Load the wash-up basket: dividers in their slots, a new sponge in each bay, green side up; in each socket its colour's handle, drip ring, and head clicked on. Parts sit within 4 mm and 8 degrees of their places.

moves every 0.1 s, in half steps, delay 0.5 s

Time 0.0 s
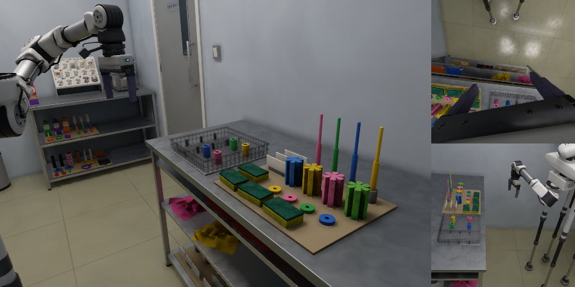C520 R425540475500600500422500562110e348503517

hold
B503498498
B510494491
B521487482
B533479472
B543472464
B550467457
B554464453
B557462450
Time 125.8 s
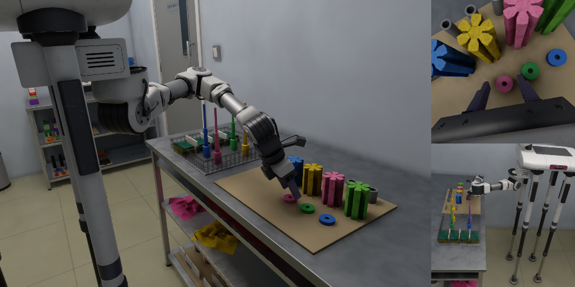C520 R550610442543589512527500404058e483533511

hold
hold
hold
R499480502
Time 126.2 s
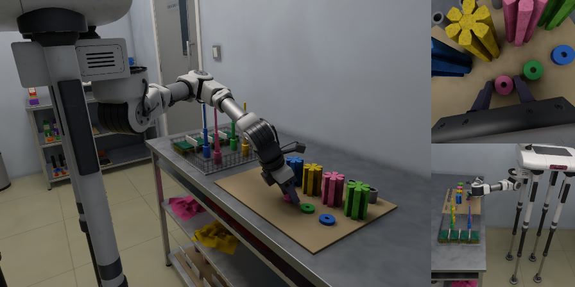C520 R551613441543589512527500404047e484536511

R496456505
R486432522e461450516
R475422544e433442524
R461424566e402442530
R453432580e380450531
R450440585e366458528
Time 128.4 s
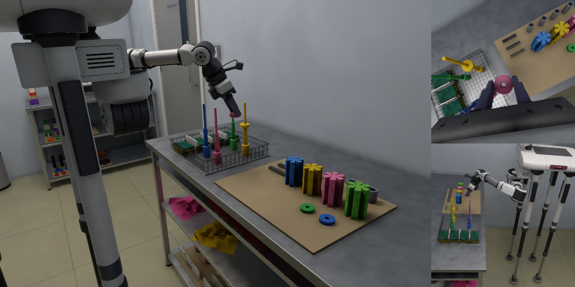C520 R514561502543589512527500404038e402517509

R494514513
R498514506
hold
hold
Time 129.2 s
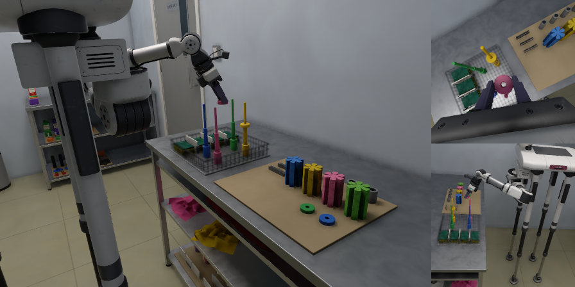C520 R505554517543589513527501404038e392521504

R464502493
R468504493
R479512498
R490516498
R498520499
R500518500
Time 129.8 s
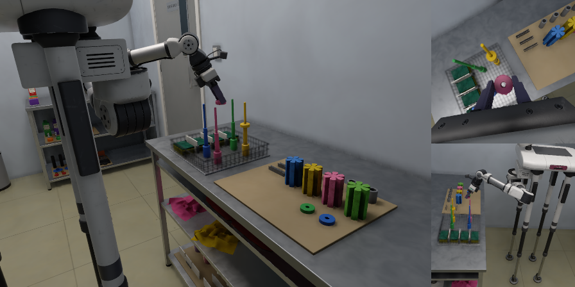C520 R503554517543589513527501404038e389521503

hold
R500504500
hold
hold
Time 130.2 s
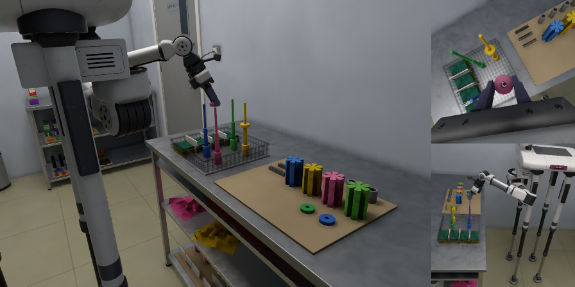C520 R498556516543589512527500404038e385524500

hold
R500518500
R500538500
R500562500
R497574501
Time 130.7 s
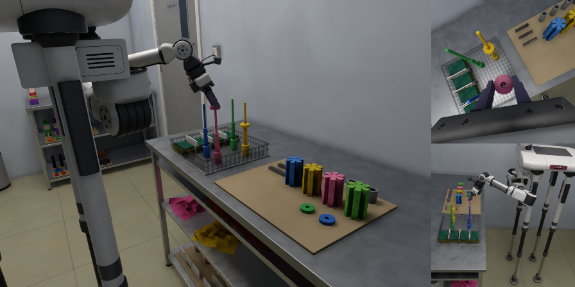C520 R498558516543590512527500404038e385525500

R497578501
R497572501
R500556500
R500538500500500500520
R500520500
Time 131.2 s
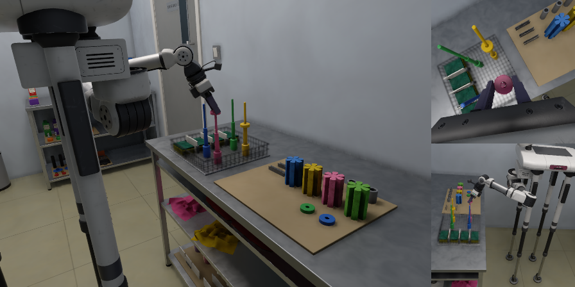C520 R498565516543590512527500404038e384528500

hold
hold
hold
hold
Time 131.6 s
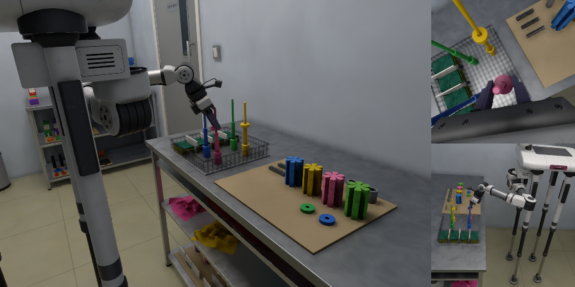C520 R498579516543589512527500404038e383535500

hold
hold
R500478500
R501452498
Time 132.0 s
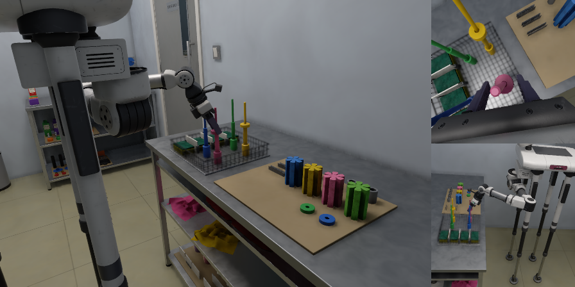C520 R498582516543589512527500404058e383536500

R501420498
R503398499
R508388492
R519396480
R545440456
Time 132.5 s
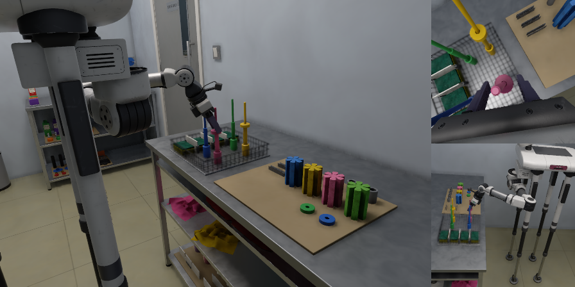C520 R498579516543589512527500404058e383535500

R568488433
R578526418
R577540416
R572546413
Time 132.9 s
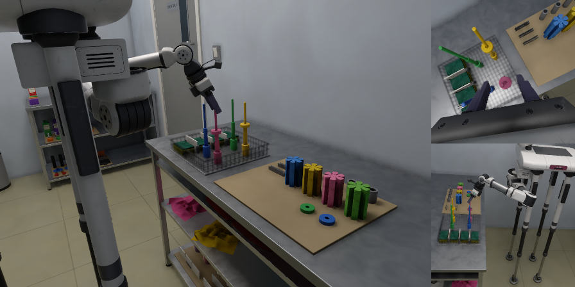C520 R499559515543589512527500404058e385526500

R566548413
R560552410
R558554410
R554554410e615494525
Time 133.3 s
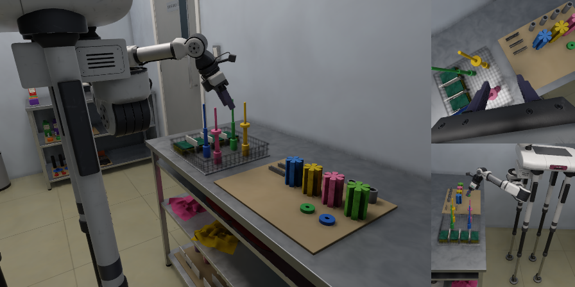C520 R512557502543590512527500404058e396517506

R554554410e628530531
R554556410e636538523
R555556408e640524508
R554554410e641512491
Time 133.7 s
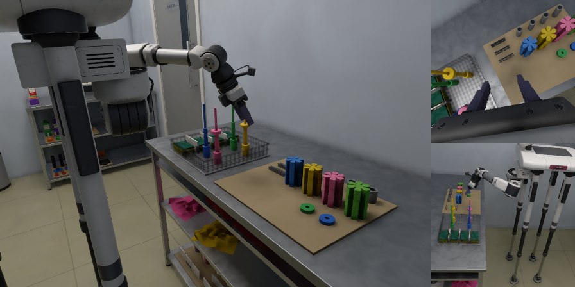C520 R525567484543590512527500404058e414511512

R555554408
R554554410
R554554410
R554554410
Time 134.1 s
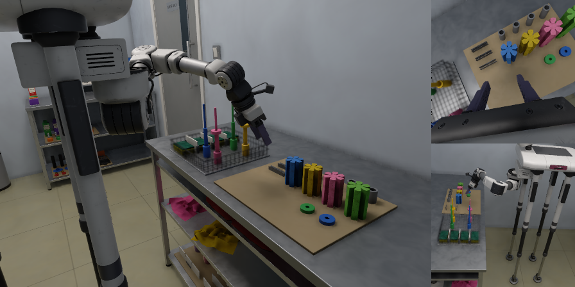C520 R536578466543589512527500404058e439513518

R554554410
R548550423
R538544436
R524538460
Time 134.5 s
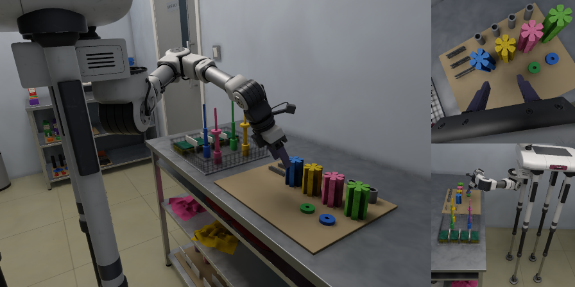C520 R546589448543589512527500404058e468517514

R511534479
R504522495
hold
hold
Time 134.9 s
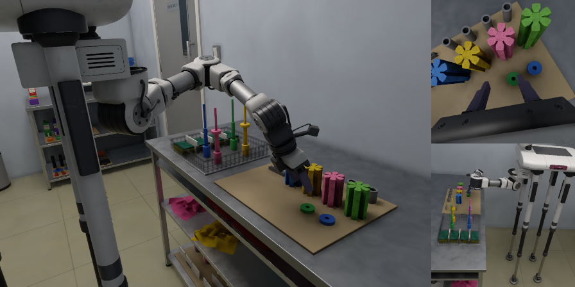C520 R556599433543590512527500404058e492524504

hold
hold
R500516500
R500532500501498498500
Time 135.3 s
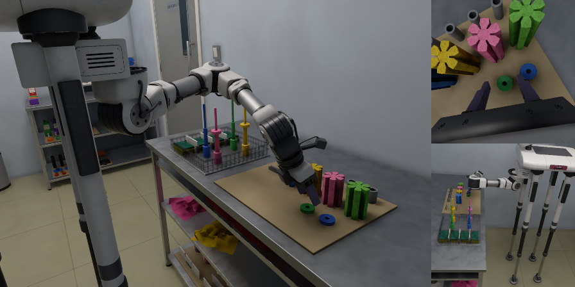C520 R559606427543589512527500404058e499529500

R500540500
R500532500500500500469
R500520500
R500510500
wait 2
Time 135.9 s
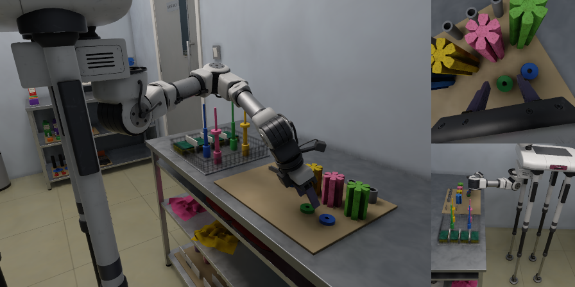C520 R559609427543589512527500404058e499531500

hold
hold
hold
R499478502
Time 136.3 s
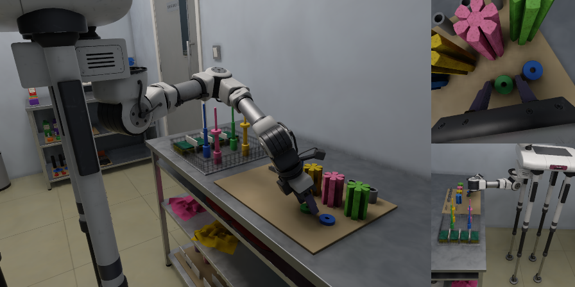C520 R559613427543589513527500404044e500534500

R496456509e486466507
R487434531
R476428557
R467436582
R462448595
R459456602
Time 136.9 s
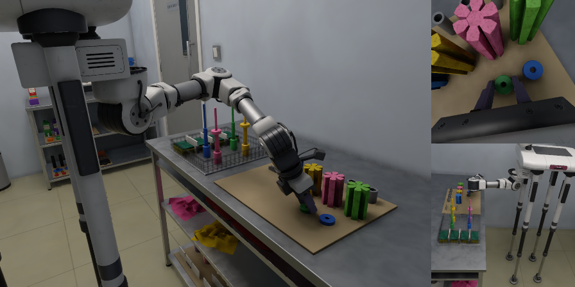C520 R559612427543589512527500404038e500533500

R459456602
R459456602
R459456602e371468521
R459456602
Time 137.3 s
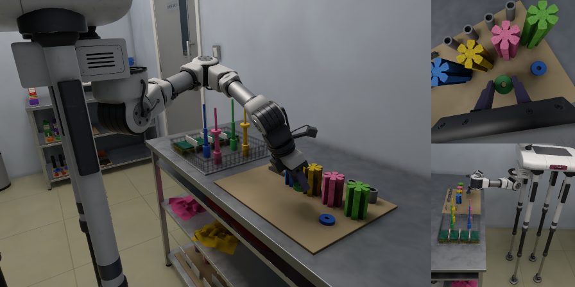C520 R556600435544589512527500404038e488523507

R459456602
R460456603
R460456603502500501500
R459456602
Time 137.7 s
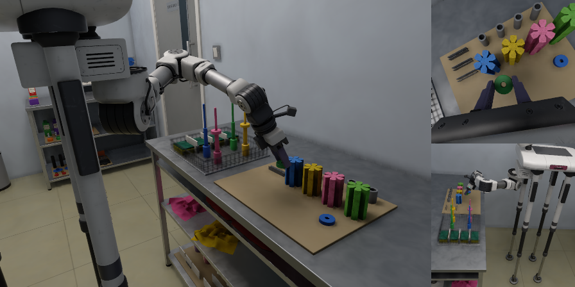C520 R546590458543589512527500404038e462517516

R459456600
R459456600
R460456603
R459458602
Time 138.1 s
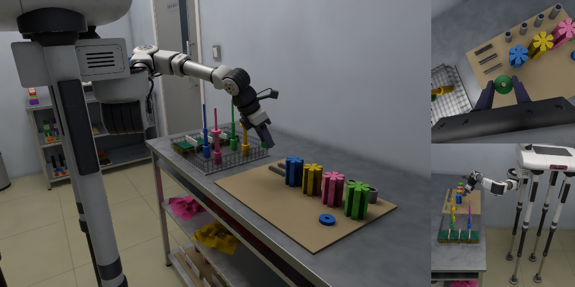C520 R538581478543589512527500404038e437513518

R459458602
R459456602
R460456603
R459456602
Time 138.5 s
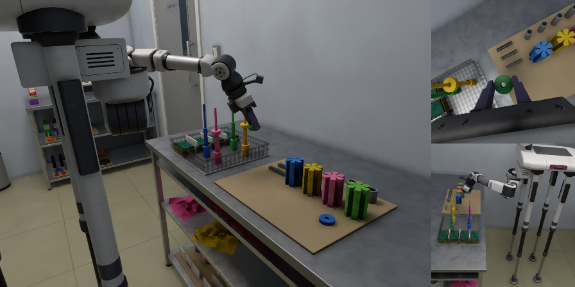C520 R530572498543589513527501404038e418513514

R460456598
R463458591
R468464580
R476478561
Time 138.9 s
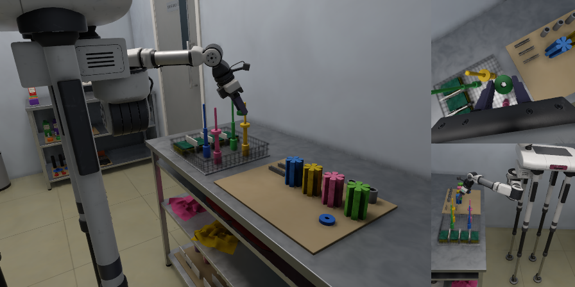C520 R522564518543589513527500404038e406516511

R483490545
R490504524
R494514513
R498514506
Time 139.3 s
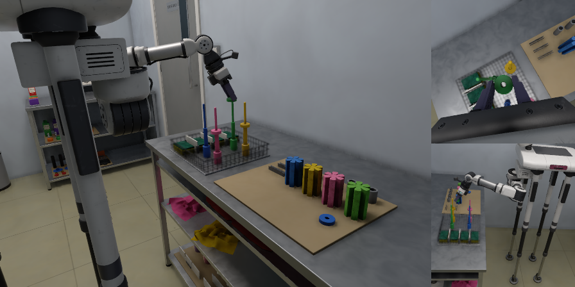C520 R514555538543589512527500404038e402517509

hold
hold
hold
hold
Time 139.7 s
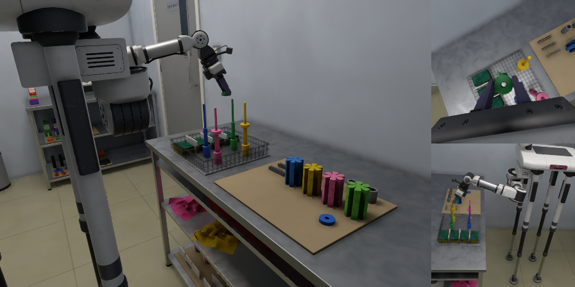C520 R510552548543589512527500404038e402518510

R515500506
R527502514
R534504517
R530506515
R519510510
R508516506
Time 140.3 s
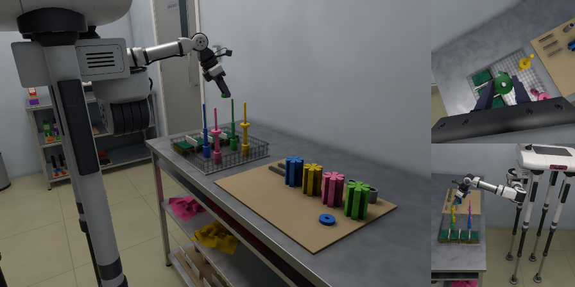C520 R509554548543589513527501404038e401519510

R502518501
R500518500
hold
hold
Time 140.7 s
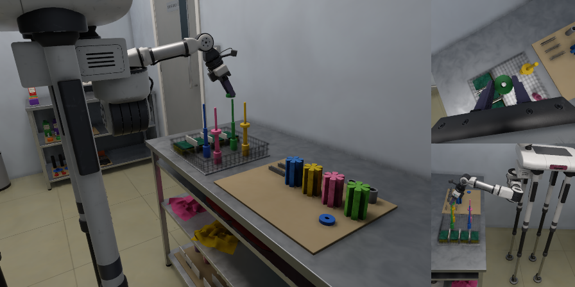C520 R515555551543590512527500404038e407519512

hold
R500500500
hold
R500510500
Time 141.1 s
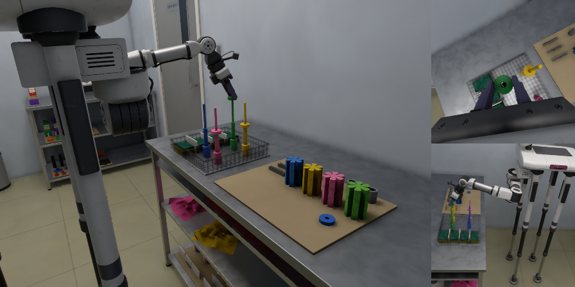C520 R516558552543589513527501404038e408520513

R500526500
R500550500
R500568500
R499578502
R499578502
R498566499
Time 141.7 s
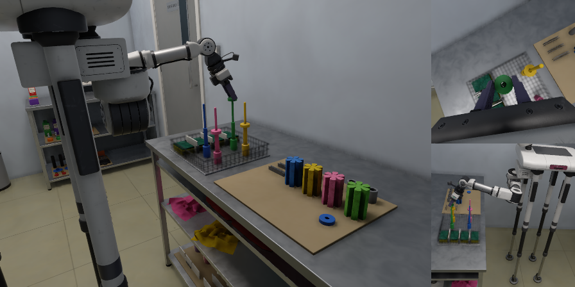C520 R516559552543589513527501404038e408521513

R498548499
R499528502500500500520
hold
R500504500
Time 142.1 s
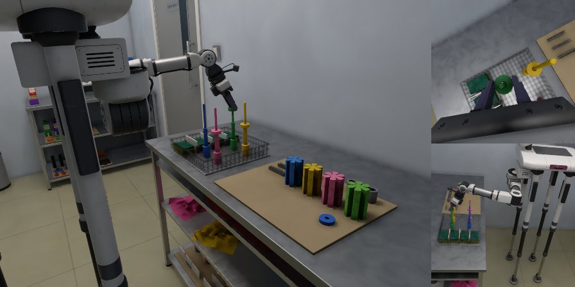C520 R516571552543589513527501404038e407526514

hold
hold
hold
hold
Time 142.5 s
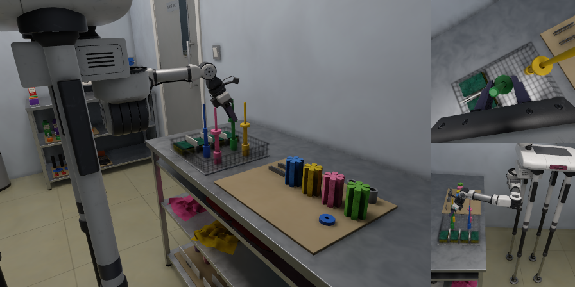C520 R516581552543589513527501404038e406531514

hold
R490480498
R480456491
R468428478
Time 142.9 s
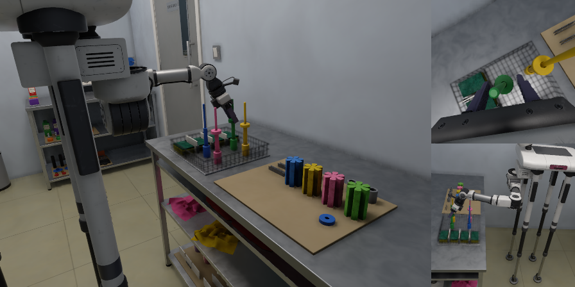C520 R516582552543589512527500404058e406532514

R466418457
R478430430
R496454403
R512478385
R518490382
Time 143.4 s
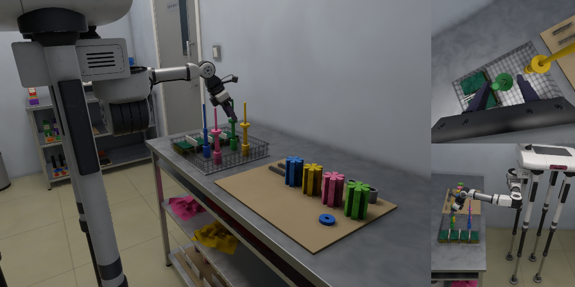C520 R514578552543589512527500404058e404530513

R524498382
R531506383
R538514386
R544522388
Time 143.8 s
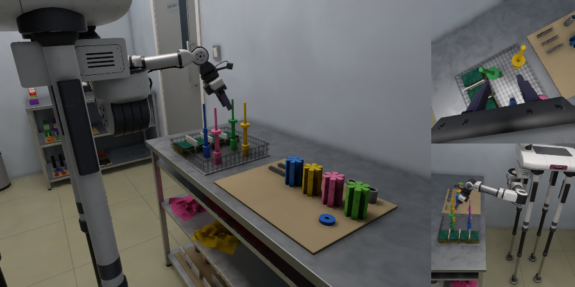C520 R510566541543589513527501404058e398522508

R547530394
R551536396
R552540398e594492529
R554540399e608524538
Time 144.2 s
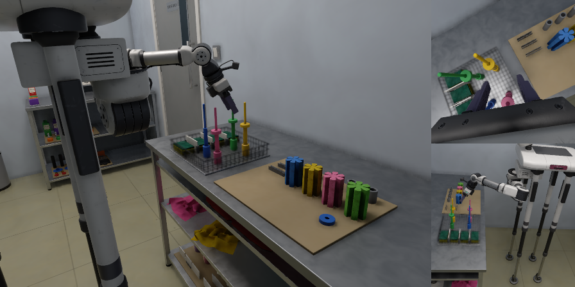C520 R513564518543589513527501404058e399515507

R554540399e618528535
R556540400
R553540401
R554540399
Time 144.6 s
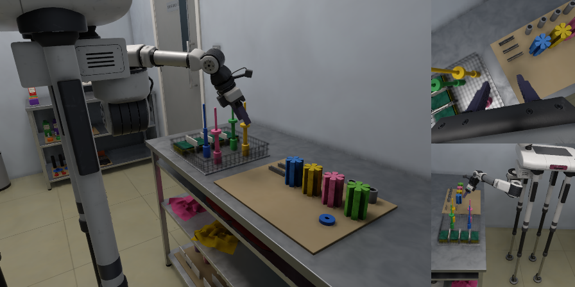C520 R522568496543589513527501404058e412510511

R553540401
R556540400
R554540399
R554540399
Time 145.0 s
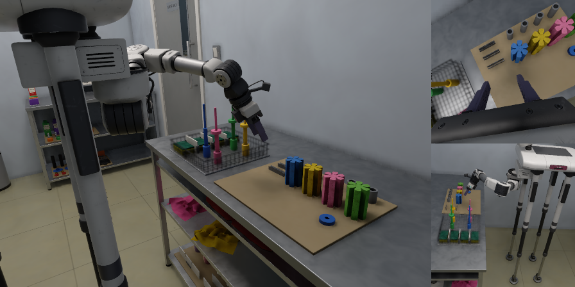C520 R534577474543589513527501404058e436513517

R553540401
R553538401498500499500
R554538399
R553538401
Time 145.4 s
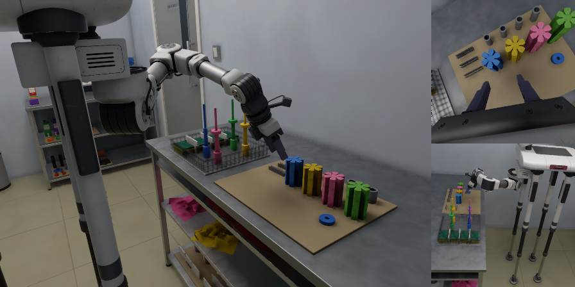C520 R545585454543589513527501404058e464514515

R547538411
R540534428
R526534455
R512532477
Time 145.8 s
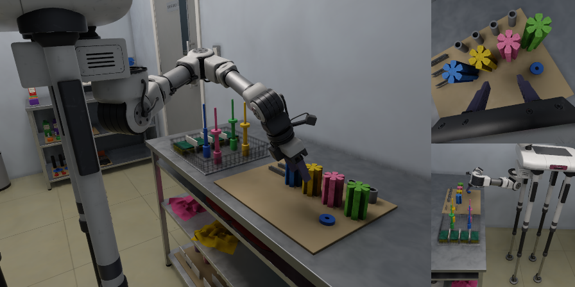C520 R556593434543589513527501404058e490519504

R503520493
R501508498
hold
hold
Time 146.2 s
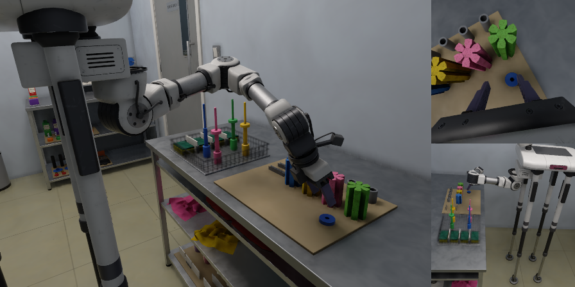C520 R566601416543589513527501404058e508525490

hold
R499516502
R499534502501500498500
R500542500
